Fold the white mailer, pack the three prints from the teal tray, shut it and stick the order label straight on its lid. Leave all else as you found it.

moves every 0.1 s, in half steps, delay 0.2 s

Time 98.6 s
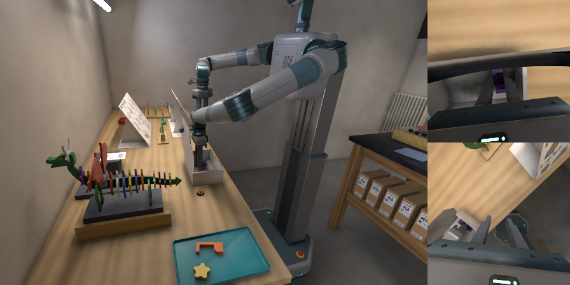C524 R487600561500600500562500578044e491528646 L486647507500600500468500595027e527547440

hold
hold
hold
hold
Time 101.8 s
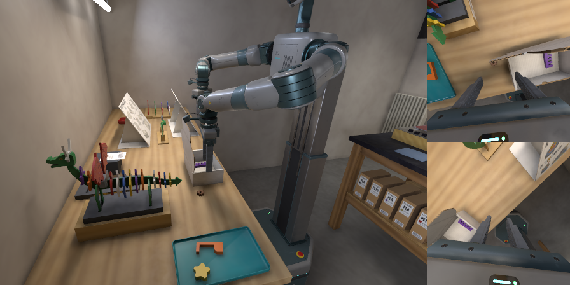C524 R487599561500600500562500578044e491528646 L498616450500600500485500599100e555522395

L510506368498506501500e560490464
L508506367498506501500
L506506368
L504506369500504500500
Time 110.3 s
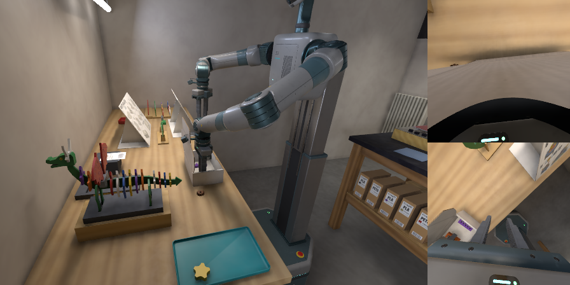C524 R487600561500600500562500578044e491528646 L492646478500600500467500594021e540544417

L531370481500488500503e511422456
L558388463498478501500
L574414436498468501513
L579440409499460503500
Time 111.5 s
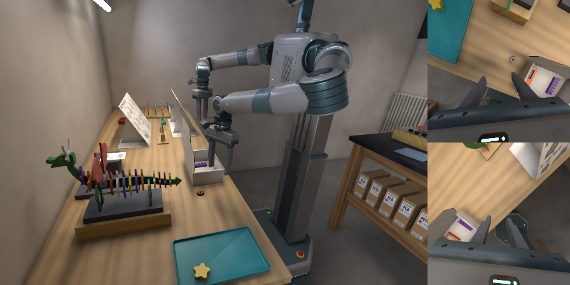C524 R487599561500600500562500578044e491528646 L510615438497600497425500566073e570523386

L497506358495456502513e550490479
L495506359495456502500e543490483
L494504360495454502500
L491502359495454502500
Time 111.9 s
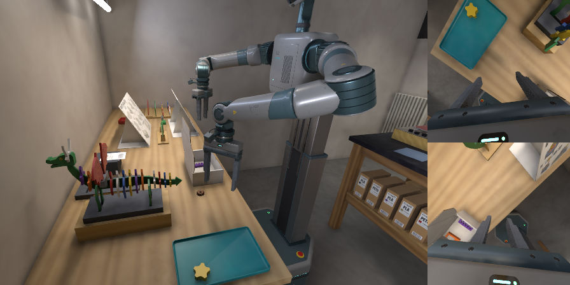C524 R487599561500600500562500578044e491528646 L510616414497600494410500544098e582521380

L485498362495454502500
L481498366495454502500
L474500371494452501503
L470504375494452501500e460508514
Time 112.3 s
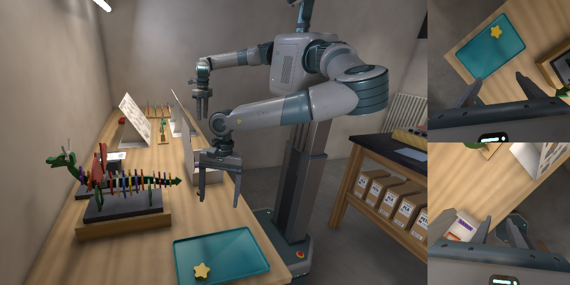C524 R487599561500600500562500578044e491528646 L508617390498600491402500519098e587520378

L458510378494452501500e442512522
L449514378494454501500e423518533
L453514401494462501500
L471508441
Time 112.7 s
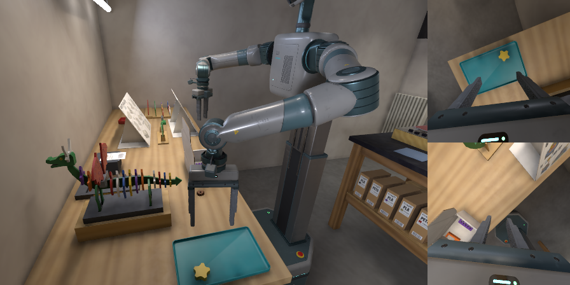C524 R487599561500600500562500578044e491528646 L503618369502599489400500490101e583521380

hold
hold
L502496504498500501500
hold
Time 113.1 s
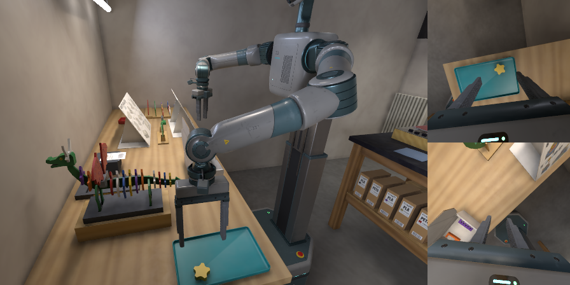C524 R487600561500600500562500578044e491527646 L498620358503599487403500477101e575524384

L501498502
L500506500500500500479
L502544495
L506588489500500500477
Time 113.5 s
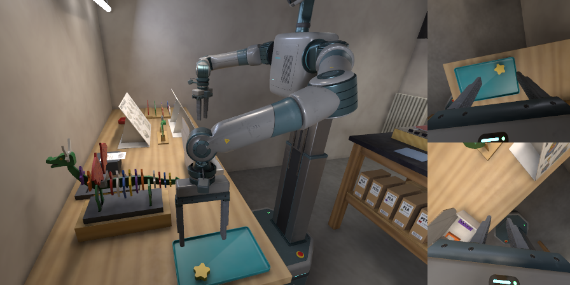C524 R487599561500600500562500578044e491527646 L498620358503599487403500477101e574524384

L509618485
L508622483
L505604487
L505580491
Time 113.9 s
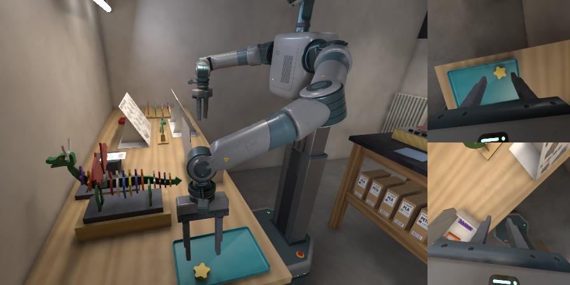C524 R487599561500600500562500578044e491527646 L498634356504599487403501477070e571530387

L505546496
hold
hold
L503498503498500501500
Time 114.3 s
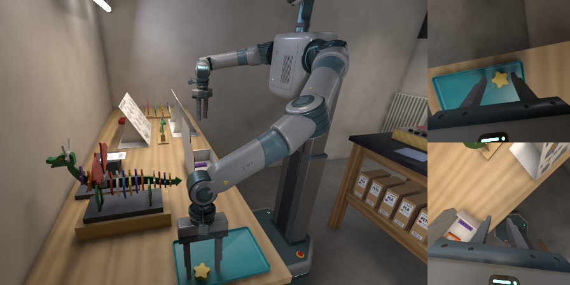C524 R487599561500600500562500578044e491527646 L498647354504599487403501477070e567541393

hold
L503498501498500501464
L503496501
L503496501500500500500
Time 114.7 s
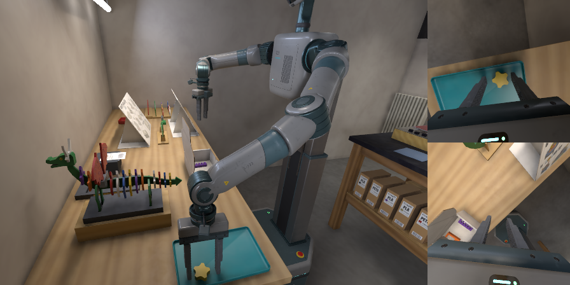C524 R487599561500600500562500578044e491527646 L499648354503599486403500477056e567541393

hold
hold
hold
hold
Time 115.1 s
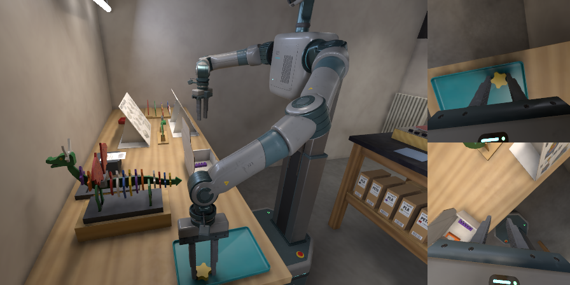C524 R487599561500600500562500578044e491527646 L499648354503599487403500477044e567541393

hold
L502496504
L501496506
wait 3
L503452503e506466484
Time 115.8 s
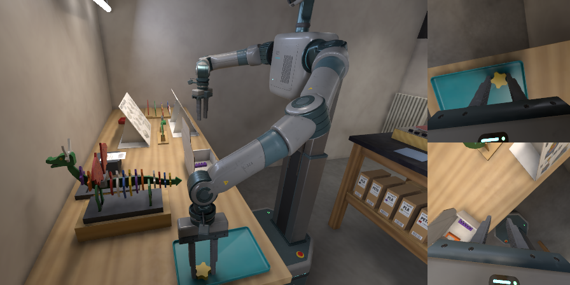C524 R487599561500600500562500578044e491527646 L498648355503599486403500477044e567541393

L503408507500502500500
L504374523500512500500
L506374543502522499500
L508390567502534499500
L508406586502540499500
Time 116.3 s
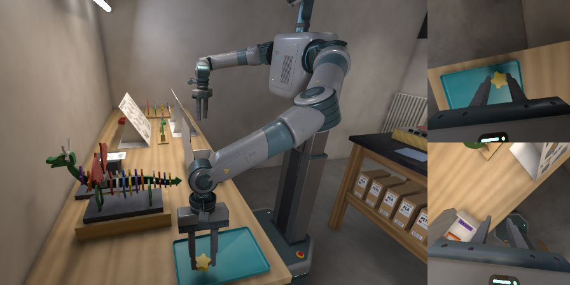C524 R487599561500600500562500578044e491528646 L498637355503599486402500479044e571533387

L509426606500544500500e528456479
L508442619500542500500e516464486
L510458627502542499500
L508470633502544499500
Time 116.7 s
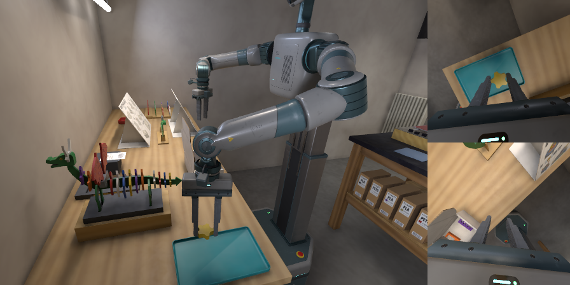C524 R487599561500600500562500578044e491528646 L499620368499599486400499500044e580523381

L508478628502546499500
L508486624502548499500
L508488624502546499500e474496510
L507490626502546499500
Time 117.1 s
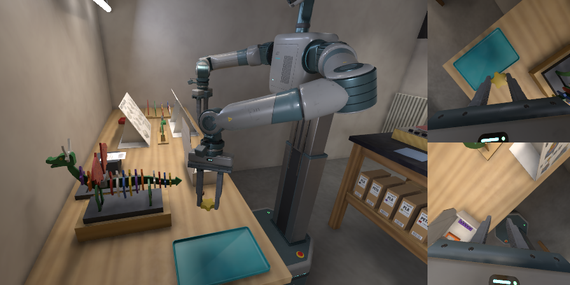C524 R487599561500600500562500578044e491528646 L500614389496599486403500525044e582519380

L507488631500544500500
L506490634500544500500
L506488634500544500500
L506488634502546499500e443504528
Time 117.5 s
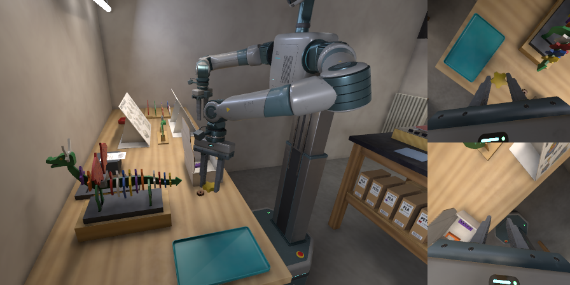C524 R487599561500600500562500578044e491528646 L501613410493599488413500550044e578519381

L506486629500546500500e436500533
L505486627500546500500
L503486628500546500500
L502488631502546499500
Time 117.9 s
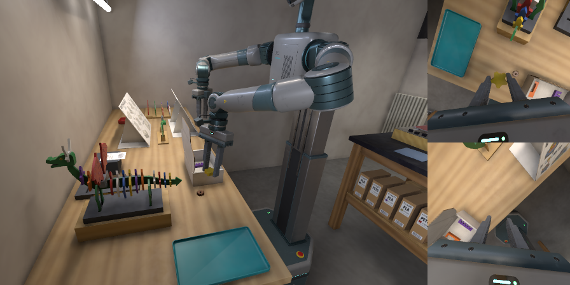C524 R487599561500600500562500578044e491528646 L501611432490599490429500571044e570520385

L499490634502546499500e419504554
L499492634502546499500
L497498633500546500500
L496506631500546500500
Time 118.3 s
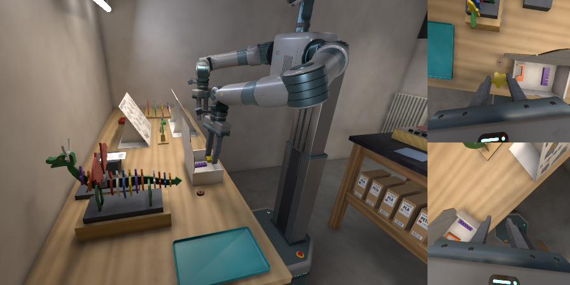C524 R487600561500600500562500578044e491528646 L501609454488599493451500587044e558520392

L492522627500546500500
L488540620500544500500e427532581
L486566601502542499500e442542575
L484586582503540501500e456552568
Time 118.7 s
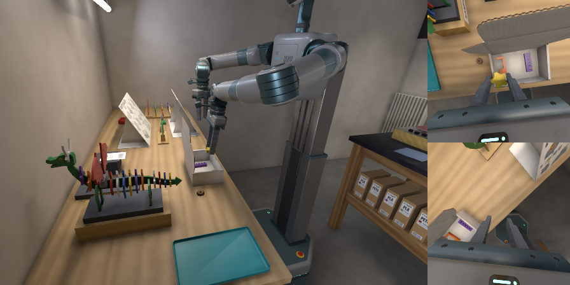C524 R487599561500600500562500578044e491528646 L500610476487599496476500597044e544523404

L485608553503530501500e475566555
L482618532501520502500e488572545
L484618514e498574538
L486610504e503568531
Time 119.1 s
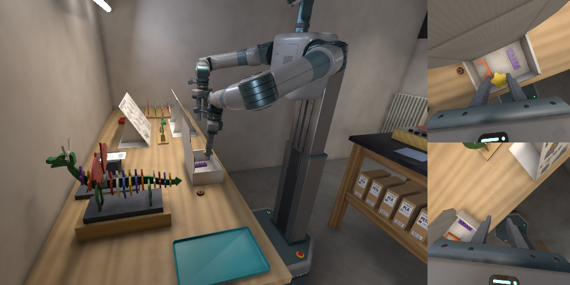C524 R487600561500600500562500578044e491528646 L497623491487599500499500600044e536531416

L491590500e506556524
L493568499e505542520
L497538499
hold
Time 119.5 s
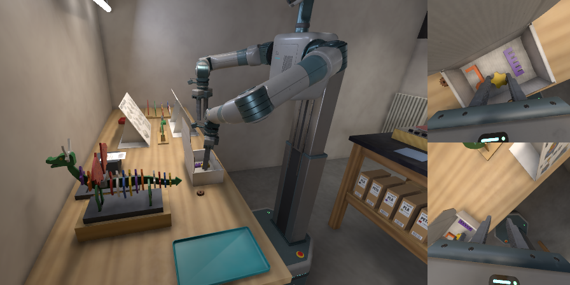C524 R487600561500600500562500578044e491528646 L494642493487599500503500600044e536542421

hold
hold
hold
hold
L503498497
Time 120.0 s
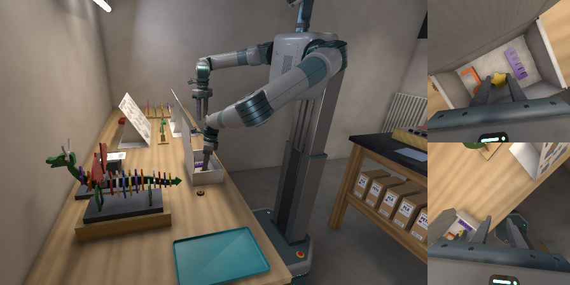C524 R487600561500600500562500578044e491528646 L494647493486599500503500600044e536545423

L503500497
hold
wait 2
L502498499500500500512
hold
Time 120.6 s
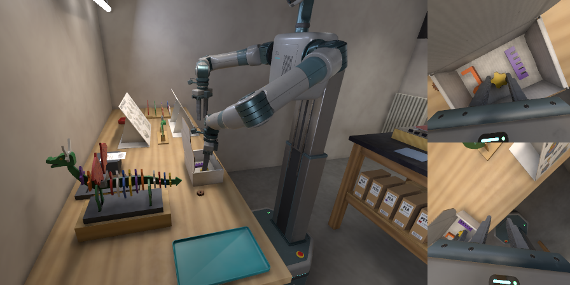C524 R487600561500600500562500578044e491528646 L494648492486599500503500600044e536545423

hold
hold
L504490498
L508454499
L514410498
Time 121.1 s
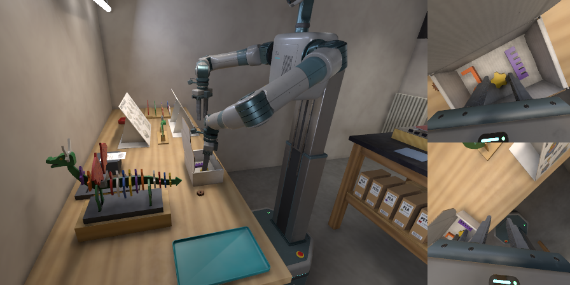C524 R487600561500600500562500578044e491528646 L493648492486599500503500600056e536545423

L519376494500504500500e493424466
L523366487499510498500e496414462
L523376472498522496500e502408457
L523390459497534493500
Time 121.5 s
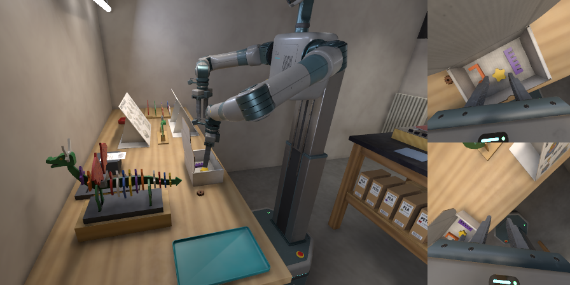C524 R487600561500600500562500578044e491528646 L495633492486599501504500600056e536539419

L521410449496544491500
L519422445496548491500
L517432446496548491500
R500498496501502502500 L516436444496548491500
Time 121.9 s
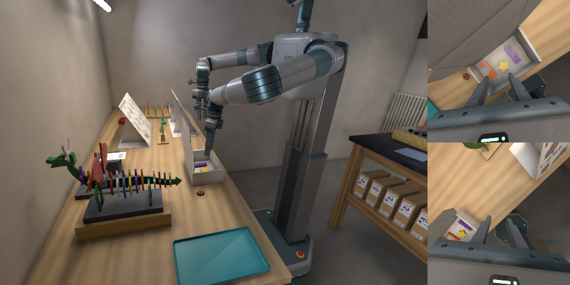C524 R487600561500600500562500578044e491528646 L499616486490599501523501597056e537524411

R487496475506512504500 L516438444496548491500
R472492453511524506500 L515440445496548491500
R459488433517532508500 L507444444494548492500e522446475
R454488427519536509500 L499450445494548492497
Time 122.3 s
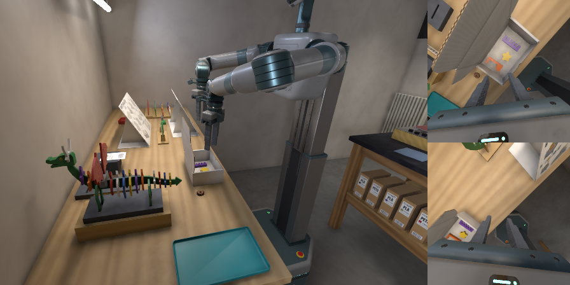C524 R486599559499600501565500576044e491528645 L501605476495600501550502587056e542514404

R453488425518536510500 L489460446494546492500
R454488427518538510500e463490380 L481466449496546491497
R456488428518538510500 L470474452496546491500
R454488428518536510500e472474376 L461480454496548491496
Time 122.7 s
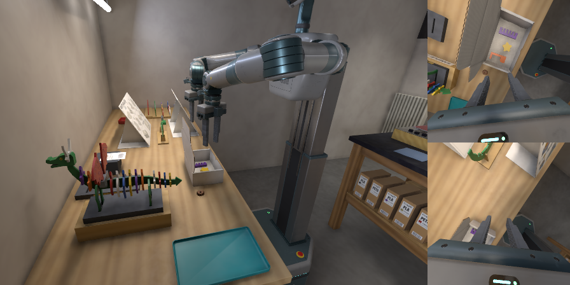C524 R478598547496599512579496561044e483528626 L500597467500600499572501570050e546505401

R454488427518536510500e478468378 L452486456494548492500
R452490423516536510500e481454372 L445490461494548492500
R452492414515532509500e491466368 L433496478495544494500
R458496412510524508500e499478371 L428500497498536495500
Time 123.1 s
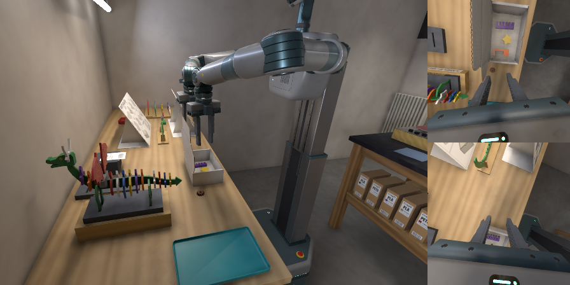C524 R470596535495597524591494542044e478525606 L493594459505600496588498548046e546502401

R472500434507514506500 L444500508498524496500
R487500466 L470500507497512499497
L494498505498504501497
hold
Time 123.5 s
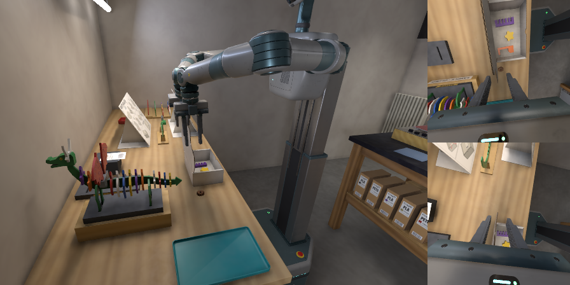C524 R463596521496595531596495529044e477520585 L482594457508600494595495530045e539502407

hold
hold
hold
hold
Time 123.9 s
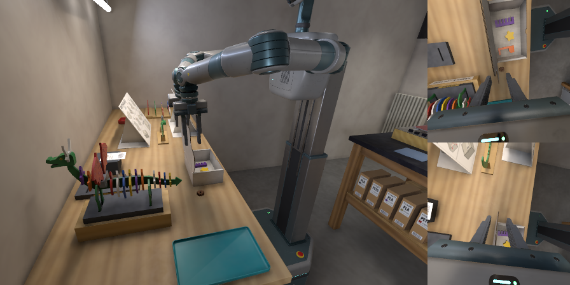C524 R463596521495595531596496529044e477520584 L482594458507600493596495529043e539502408

L501498502
hold
hold
hold
hold
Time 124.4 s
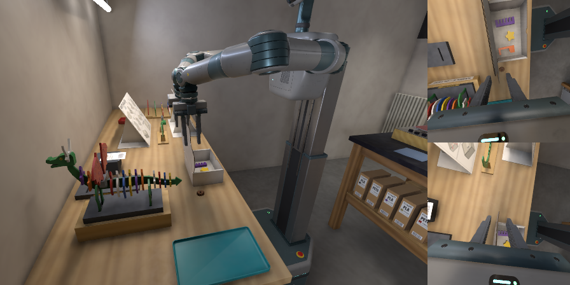C524 R463596521495595531596496529044e477520584 L482594458507600493596495529043e539502408

L502498504
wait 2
R502520510500500500493 L503522501500500500494
R501542517500500500486 L504546500500500500487
R500564524500502500500 L505568498500502500500
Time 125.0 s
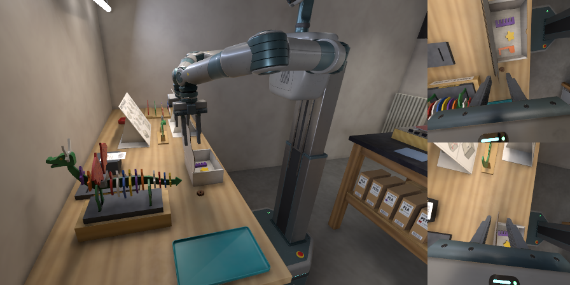C524 R463596521495595531596496529044e477520584 L482594458507600493596495529043e538502408

R498564525 L503568497
R499548518 L504548498
L503524501
L503504501
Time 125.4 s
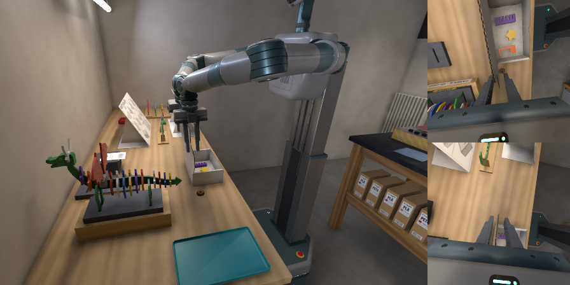C524 R463605524495595531596496528030e478525586 L482603457507600493596495528030e538508409

R503498503
R503498503500500500470 L503498501500500500470
hold
R501498502
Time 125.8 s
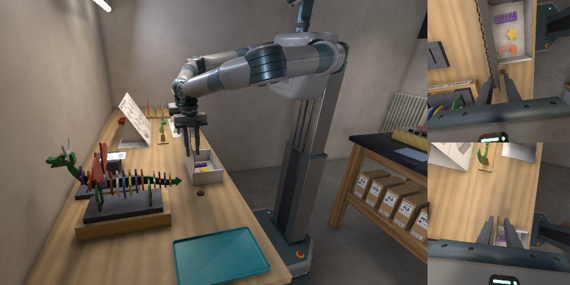C524 R462608525495595531596496528030e478526587 L482607457507600493596495528030e538510409

hold
R503498501500502500500 L503498503500498500500
R508498503500516500500 L506498504498484501500
R515498504501530502500 L509498505498470501500e497500503
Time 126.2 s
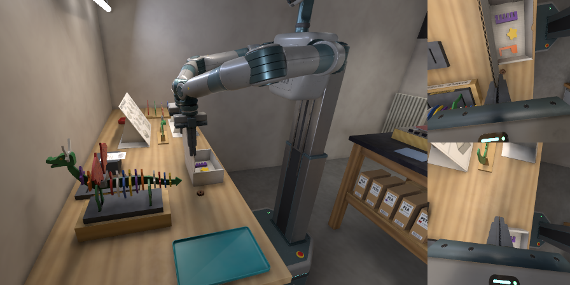C524 R462608525495595531596496528002e478526587 L482607457507600493596495528002e538510409

R521498503501542502500 L509498505498458501500e497500503
R523498503501546502500 L510498507498454501500e497500503
R525498502501548502500 L510498507498452501500e497504503
R524498500501548502500 L510498508498452501500e497506503
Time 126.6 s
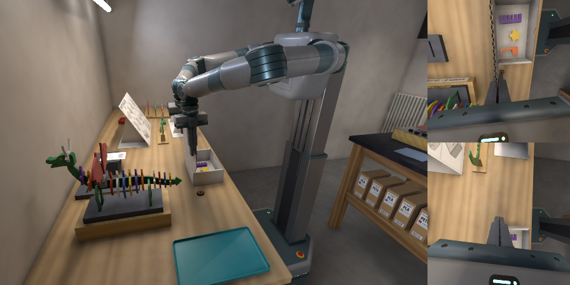C524 R464608525499595532599496515002e478527586 L483606457507600493591496541002e538510409

R524498500501548502500 L510498508498452501500e497506503
R523498498501548502500 L510498508498452501500e497506503
R525498497499548503500 L511498510498452501500e500502500
R524498496499548503500 L511498510499452503500
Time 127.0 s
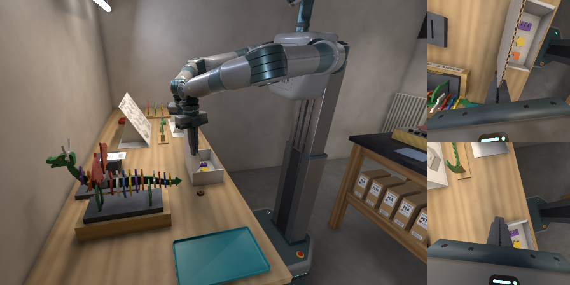C524 R468608525507595532599497487002e479529587 L484606458509599494577497564002e538510408

R524498494499548503500 L511498510499452503500
R524498494499548503500 L509498511499452503500
R523500492499548503500 L509498511499452503500
R524500489498548505500 L509498511499452503500
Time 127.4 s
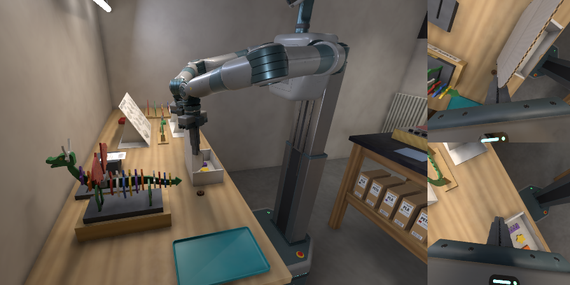C524 R471608524514595529592499460002e479531588 L486606460509600496556499583002e539510408

R524500489498548505500 L509498511500452504500
R523500487498548505500 L508498512500452504500
R521500488495548504500 L508498512500452504500e500498500
R518502487495548504500 L508500512500452504500e500500500
